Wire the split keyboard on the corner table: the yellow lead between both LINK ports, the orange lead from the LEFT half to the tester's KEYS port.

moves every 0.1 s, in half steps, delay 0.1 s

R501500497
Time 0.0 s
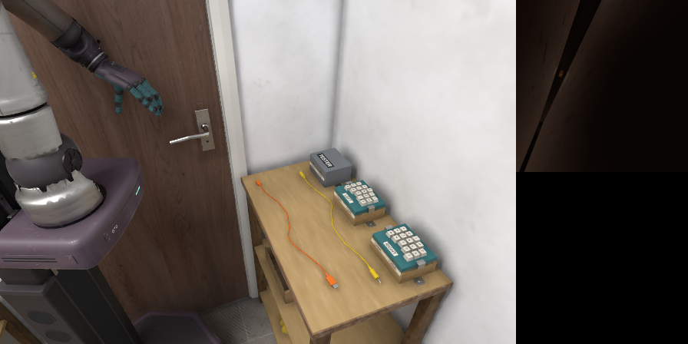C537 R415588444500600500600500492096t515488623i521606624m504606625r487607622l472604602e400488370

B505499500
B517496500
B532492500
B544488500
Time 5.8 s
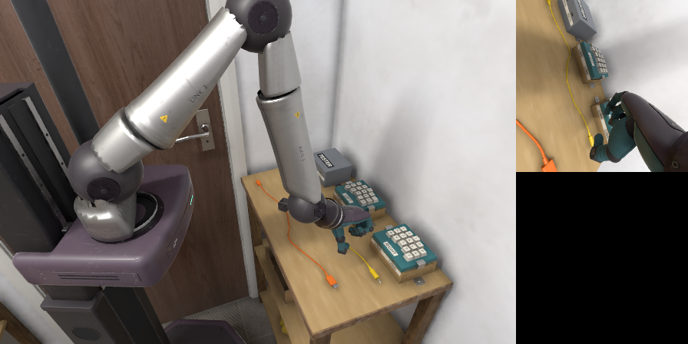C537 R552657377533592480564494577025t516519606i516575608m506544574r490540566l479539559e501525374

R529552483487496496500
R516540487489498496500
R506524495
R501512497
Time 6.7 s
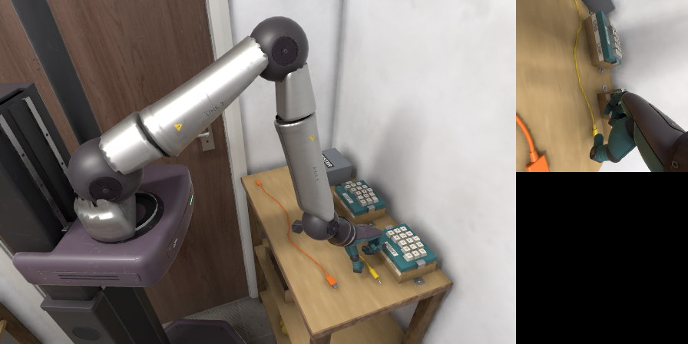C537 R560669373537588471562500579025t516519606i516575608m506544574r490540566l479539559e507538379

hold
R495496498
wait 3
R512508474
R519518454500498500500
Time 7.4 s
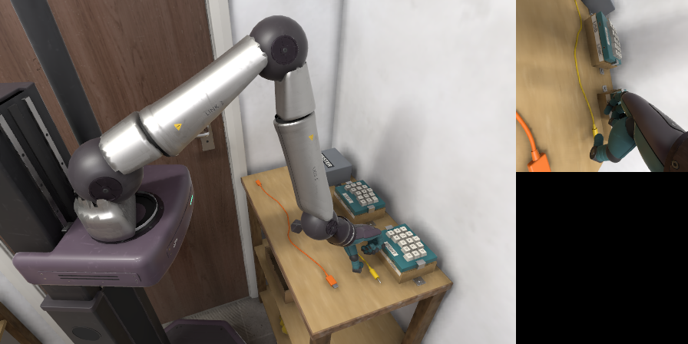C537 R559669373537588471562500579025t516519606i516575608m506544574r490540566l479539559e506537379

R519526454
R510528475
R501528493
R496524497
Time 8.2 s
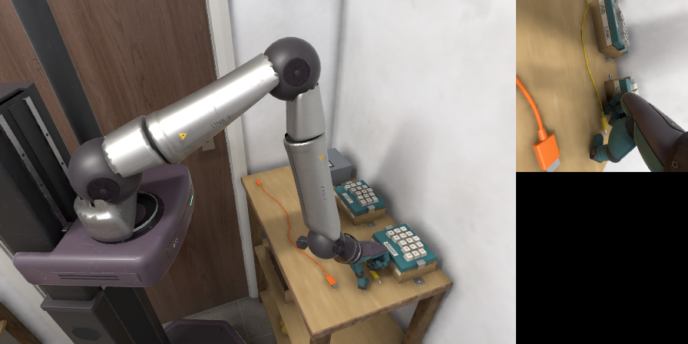C537 R561676366536588470563500578025t516519606i516575608m506544574r490540566l479539559e511544375

R476498488500514500500
R479496490500514500500t500504500i500495500
R491486496500516500500
R505474502500518500500i500495500
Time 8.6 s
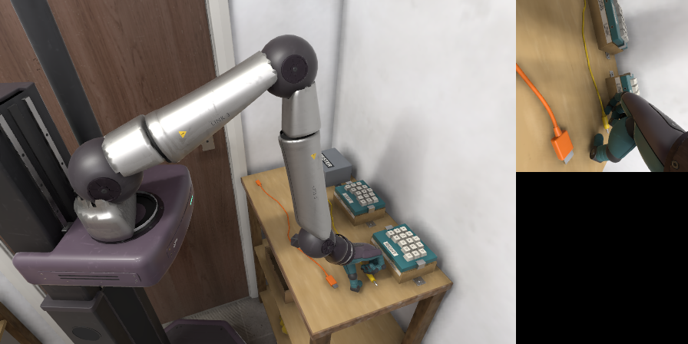C537 R557676364534588468569500572024t517520607i516574608m506544574r490540566l479539559e510544377

R516474505500518500500i500495500
R520484508500518500500t500502500
R514494506t501503500
Rt501503500i500499500
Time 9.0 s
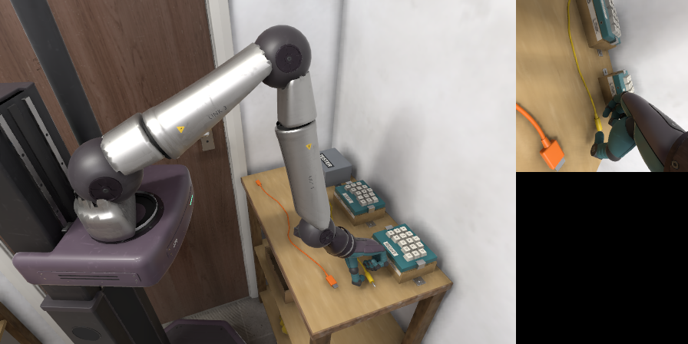C537 R559673365530588464576500565017t516524607i517567608m506544574r490540566l479539559e508541380

Rt500500499i500498499
R499498498t500503498i501494498m500500498r500500498l500500499
Rt500501499i500498499m501500500r500500499l501500500
R499498498t500505499i500496499m500500498r500500498l500500499
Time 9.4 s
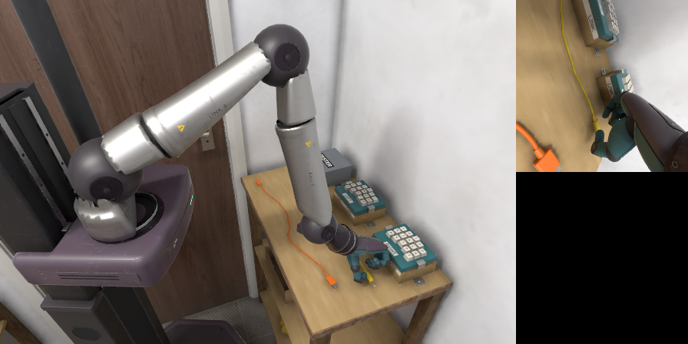C537 R560672365529588463578501563013t517526606i518565607m506544574r490540566l479539559e507541382

Rt500500501i499503501m500500501r500500501l500500501
R499498498500508500500
R499498498499520498500
R498500501499530498500
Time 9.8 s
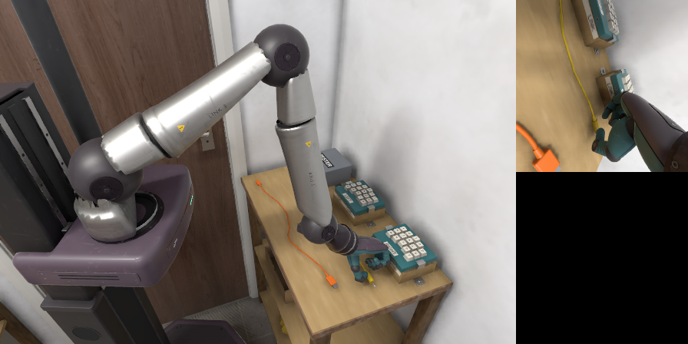C537 R560672365528588463579501562011t517528606i518565607m506543573r490540565l478539560e507541382

R498500501501536497500
R497500499500538500500
R498500496500538500500
R498500496499538498500
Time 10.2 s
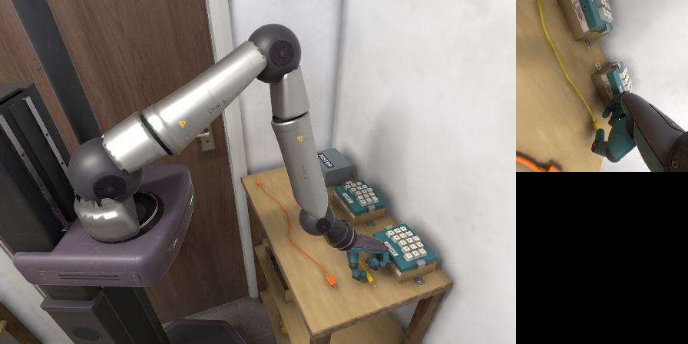C537 R560673365521588459589500545012t517528606i517566608m506543574r490540566l478539560e504542390

R499500498499538498500
R500504500499532498500
R500510500
R501516497
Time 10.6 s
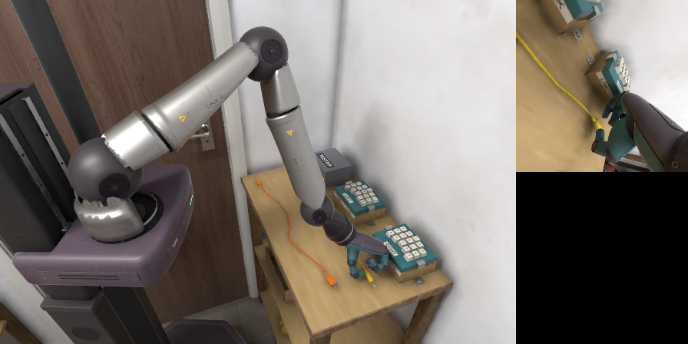C537 R559673365512588455597499525011t517528606i518565607m506543574r490540566l478539560e500546401

R501520497
R502516499i500502500
R500508500
hold
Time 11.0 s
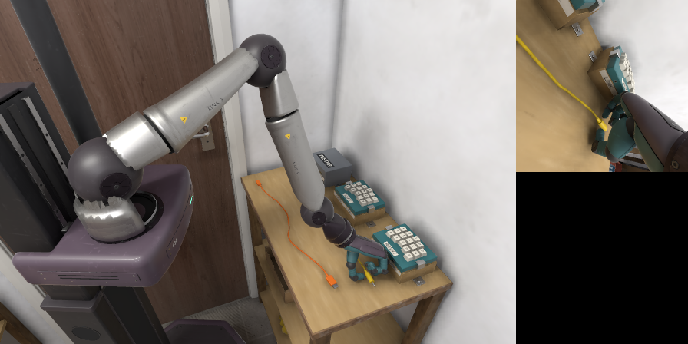C537 R559676364511588454598499521011t517528606i518565607m506543574r490540566l478539560e500549403

hold
Rt500505501i500496501
hold
Ri500496500
R497502499i501495500
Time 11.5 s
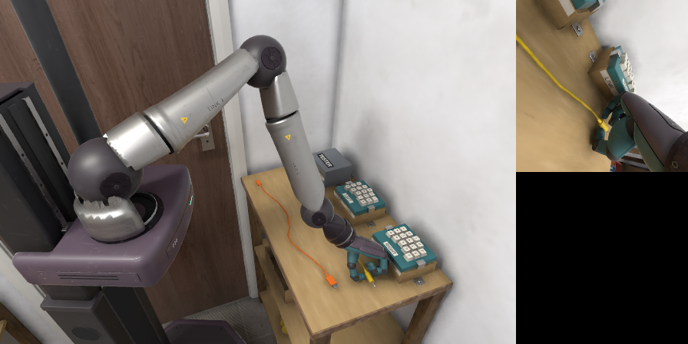C537 R560676365511588454598499521007t517531607i518563608m506543574r490540566l478539560e500550404

Rt501502499
Rt501498499i500499500
Rt501506496i501493496m500500499r500500499l500500499
Rt501512494i502488494m500500497r500500497l501500497
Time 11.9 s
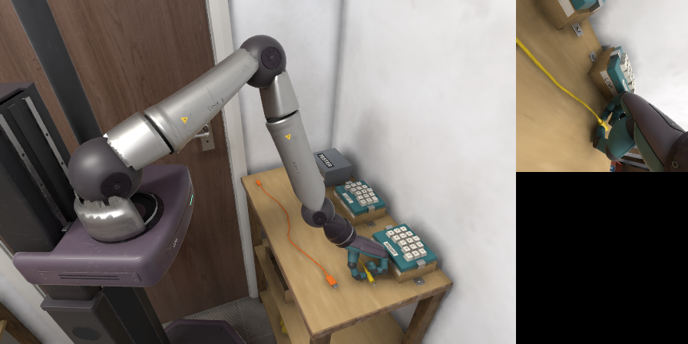C537 R560676365511588454598499521003t518533606i518559608m506543574r490540566l478539560e499550404

Rt501513494i502488494
Rt501511495i502490495m500500497r500500497l501501497
Rm500500497r500500497l501500497
Rt501509496i502491496m500500497l500500498
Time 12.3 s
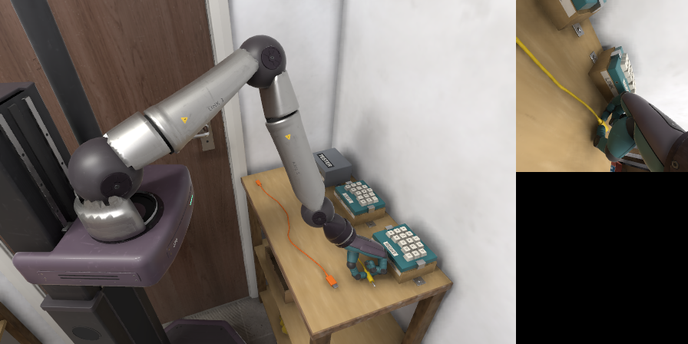C537 R560676365511588454598499521001t518535606i518557607m507543571r490540563l479539557e499550404

Rt501507496i502492496m500500497r500500497l500500498
Rt501506497i501493497m500500497l500500498
R496498497t500504498i500495498m500500497r500501497l500501498
R496490497t500503498i500496498m500500497l500501498
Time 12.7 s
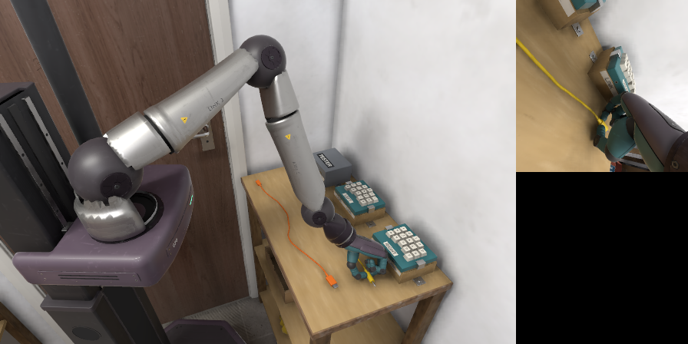C537 R560676365511588454598499521001t518535606i519557607m507544567r490540559l479540554e499550404

R497478499500496500500l500501498
R497466499500492500500t500501499i500498499m500501499r500501499l500501499
R496464502501480502500t500502499i500497499r499502500
R495468503501468502500t500503499i501496498r499502499
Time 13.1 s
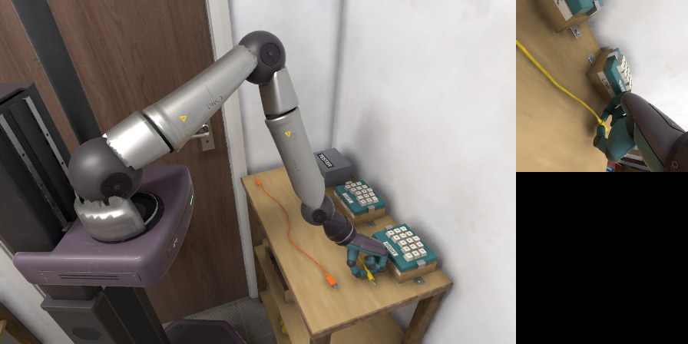C537 R560674365511588454597499523001t518534606i519557607m507544564r490541557l478541552e499547403

R494474505501458502500t500505498i501495497
R493478508504454503500t500506498i501494497m500501499
R493482508504452503500t500507497i501493497l500500499
R493484508504452503500t501508496i502492496
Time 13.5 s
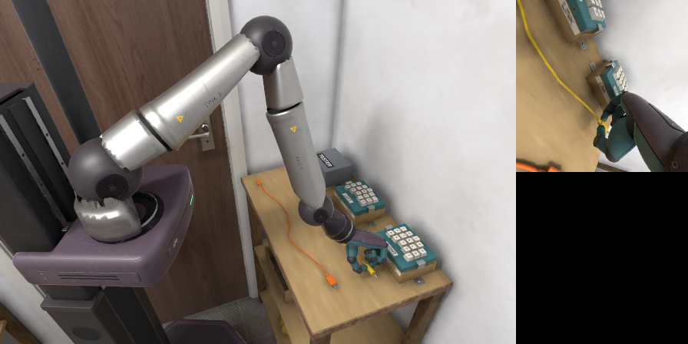C537 R559669366520588458590501544002t518534606i519557607m507545564r490543557l478541552e502539392

R493486508504450503500t501509496i502491495
R492486511502450504500
R491488509502452504500t501510495i501490494
R492490511504452503500i501491495
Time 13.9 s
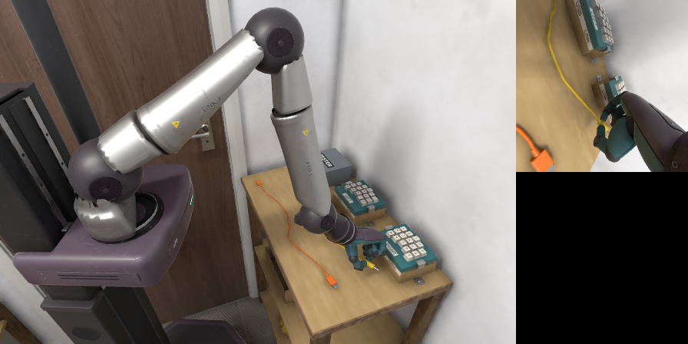C537 R559666368530589466573501568002t518535606i519557608m507545563r490543556l478541551e505534378

R492490511504452503500t501509496
R492492511504452503500
R492494511504452503500e506498445
R493494513504452503500
